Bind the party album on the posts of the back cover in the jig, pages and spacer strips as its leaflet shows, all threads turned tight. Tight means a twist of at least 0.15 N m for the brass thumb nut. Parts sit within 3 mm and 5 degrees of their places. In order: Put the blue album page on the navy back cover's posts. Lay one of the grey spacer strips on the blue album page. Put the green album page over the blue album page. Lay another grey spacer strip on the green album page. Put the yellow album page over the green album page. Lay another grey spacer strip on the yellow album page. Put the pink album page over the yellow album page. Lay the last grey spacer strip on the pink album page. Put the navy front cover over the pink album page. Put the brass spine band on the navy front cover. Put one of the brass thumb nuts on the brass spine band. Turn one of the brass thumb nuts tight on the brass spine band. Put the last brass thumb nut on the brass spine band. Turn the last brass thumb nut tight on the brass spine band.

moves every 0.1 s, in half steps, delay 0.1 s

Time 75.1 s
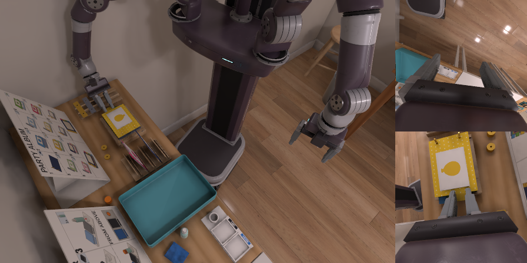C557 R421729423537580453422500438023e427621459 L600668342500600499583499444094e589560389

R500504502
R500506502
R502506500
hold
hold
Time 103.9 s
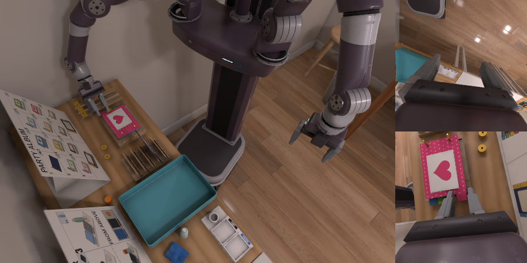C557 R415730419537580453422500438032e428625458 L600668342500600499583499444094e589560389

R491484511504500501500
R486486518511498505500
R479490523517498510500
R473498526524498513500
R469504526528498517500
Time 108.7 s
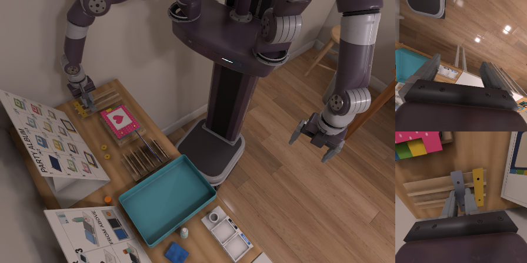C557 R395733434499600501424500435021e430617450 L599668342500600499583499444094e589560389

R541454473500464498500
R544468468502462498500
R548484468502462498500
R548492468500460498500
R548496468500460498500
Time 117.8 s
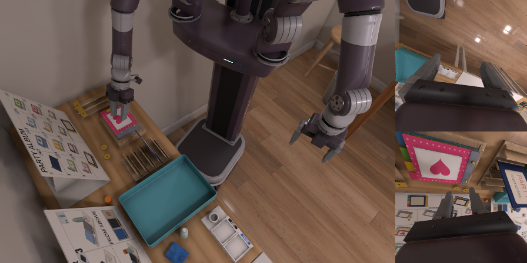C557 R438712401486590459590494456039e463596443 L600668342500600500583500444094e589560389

R497482510487462492500
R497484510487462492500
R495484511487462492500
R495484511487462490500
R495482511487462490500
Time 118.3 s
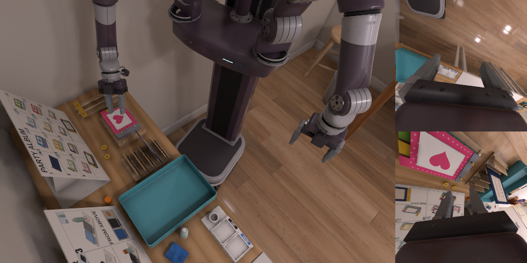C557 R437708403508584447598484489039e450594447 L600668342500600499583500444094e589560389

R495482511487464492500
R496482513487464492500
R498482512485462492500
R496482513485462492500
R496482513487462492500
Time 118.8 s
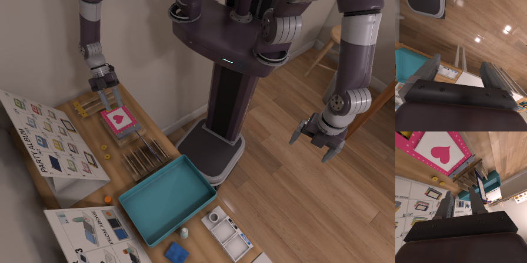C557 R435703405533576444594477525039e441596451 L600668342500600499583500444094e589560389

R496482515487464492500
R498482512487468492500
R497486510489472493500
R497490508493480495500
R499492506496488497500
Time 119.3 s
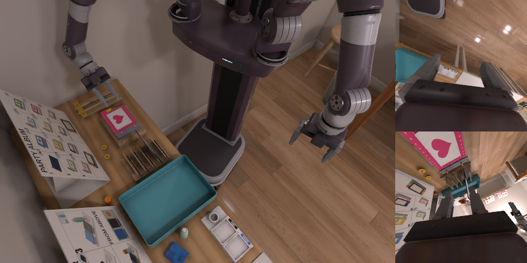C557 R434699408555567450580476554039e435602453 L600668342500600499583500444094e589560389

R501496504498494498500
hold
hold
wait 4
R502498500
hold
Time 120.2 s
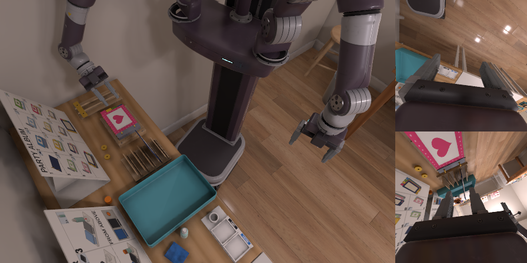C557 R434698409559565452576475560039e434604453 L600668342500600499583500444094e589560389

hold
R502498502
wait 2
B502507500
B507521500
B512536500
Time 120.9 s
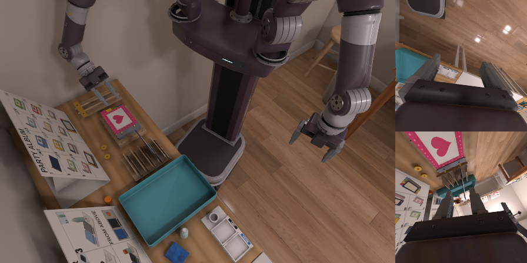C557 R434698408559565452576475560039e435604452 L600667342500600499583499444094e589560388

B516547500
B517552500
B517552500
B515545500
B511533500
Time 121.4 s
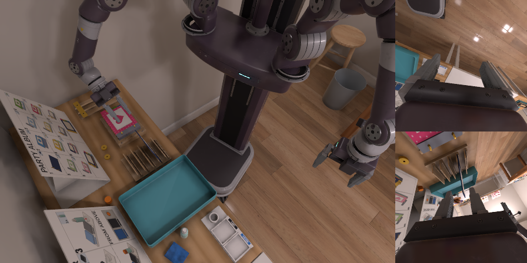C557 R452698386558566452577475559039e453604429 L617668319500600500583500444094e607560365

B506517500
hold
hold
hold
hold
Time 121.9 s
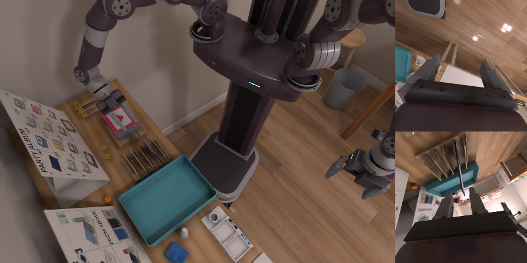C557 R455698382559565452576475560039e455604425 L620667315500600499583499444094e609559362

hold
hold
hold
hold
hold
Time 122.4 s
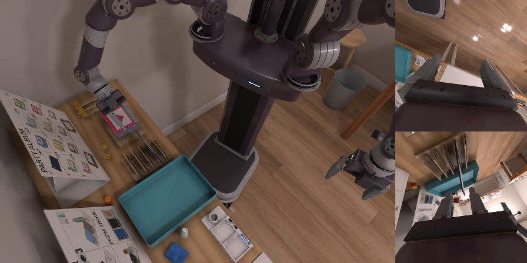C557 R455698381559565452576475560039e455604425 L620668314500600500583500444094e610560361

hold
R506502499
R510506497500500500494
R515514492
R519520490498500500495
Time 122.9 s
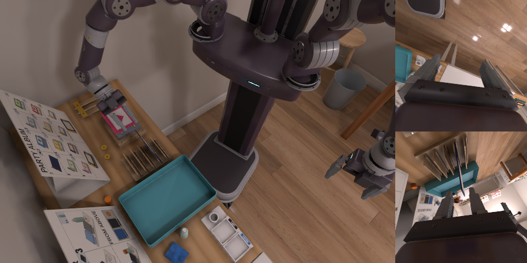C557 R456699381559565452576475560033e456605424 L620668315500600499583500444094e610560361

R521524489
R521522489498502500497
R519518490
R515514492
R510508497
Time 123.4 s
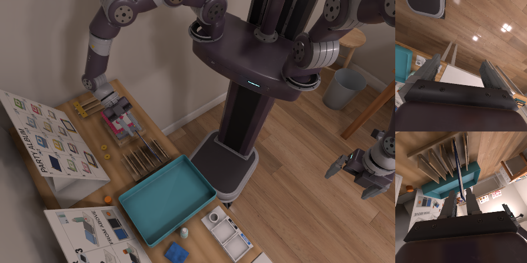C557 R460705378558565451577476559024e456608422 L620668315500600499583499444094e610560361

hold
R502500502
hold
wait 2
R502498502500500500475
hold
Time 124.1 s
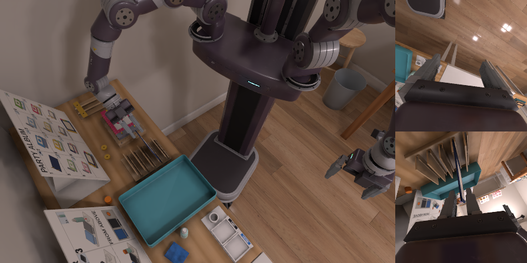C557 R461706377558565451577476559024e457609421 L620668315500600499583500444094e610560361

hold
hold
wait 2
R498490500
R496480499
R494464497
